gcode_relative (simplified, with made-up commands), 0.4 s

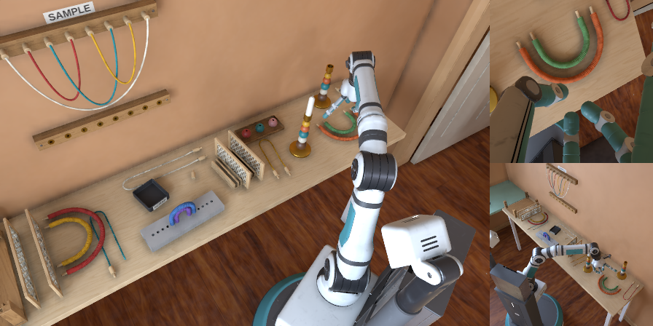R 346 -544 200, 1 -34 -94, -99 16 -7, 23, tips 0 -19 146, 111 -36 130, 12 15 146, -12 16 146, -113 -37 129. Base. Camera 71 591 1178, 34 -52 -78, -81 -59 4

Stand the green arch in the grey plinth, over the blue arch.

G91 G1 X-8.4 Y-43.6 Z-84.0 A12.1 B-3.3 C-7.7 S22.3
